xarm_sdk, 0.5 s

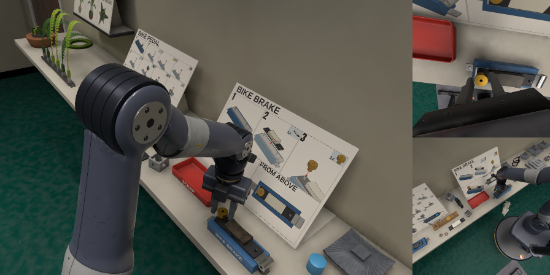R 449 1 69, -1 1 -100, 24 -97 -1, 36. Base. Camera -43 -302 702, 65 50 -57, 64 -77 6
arm.set_servo_cartesian([449.4, 1.0, 69.2, -179.5, 0.5, 13.7])
arm.set_gripper_position(282)
base.move(0.0, 0.0, 0.0)

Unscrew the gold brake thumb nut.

arm.set_servo_cartesian([449.6, 1.3, 69.6, -179.6, 0.1, 37.9])
arm.set_gripper_position(166)
base.move(0.1, 0.1, 0.0)
